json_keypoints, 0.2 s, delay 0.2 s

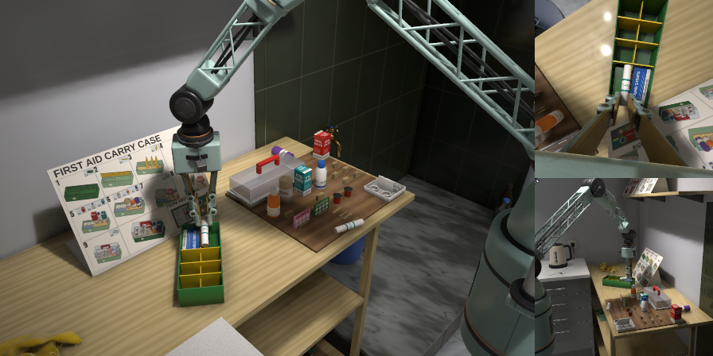R 737 452 103, 0 0 -100, 59 81 0, 18. Camera -123 1015 847, 62 -58 -52, -69 -73 0
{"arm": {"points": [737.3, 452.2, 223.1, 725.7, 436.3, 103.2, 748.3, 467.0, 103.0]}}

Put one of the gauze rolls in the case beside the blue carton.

{"arm": {"points": [736.9, 451.8, 197.3, 727.5, 438.9, 77.3, 746.4, 464.5, 77.3]}}
